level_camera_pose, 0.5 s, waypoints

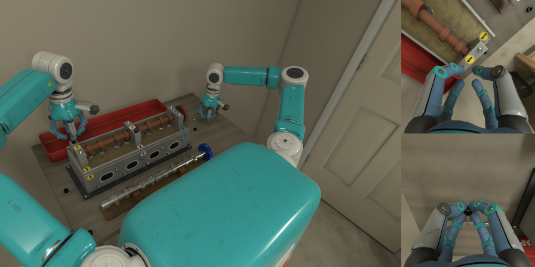R 114 661 905, 0 100 0, -100 0 6, 11, tips 0 -11 124, 11 0 123, 0 13 123, -12 0 123. L -325 529 575, -1 100 0, 62 0 -79, 23, tips 0 18 123, 18 0 123, 0 -18 123, -18 0 123. Base. Camera 732, 8 64 76, 99 -12 0
R528665476500600500400500506011t500500500i500500500m500500500r500500500 L419632394499600500562500421023t500500500i500500500m500500500r500500500 B500500500

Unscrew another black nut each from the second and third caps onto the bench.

R535676482500600500419500559000t500507497i495500498m499493497r507500496 L417641398499600500541501409023t500501500
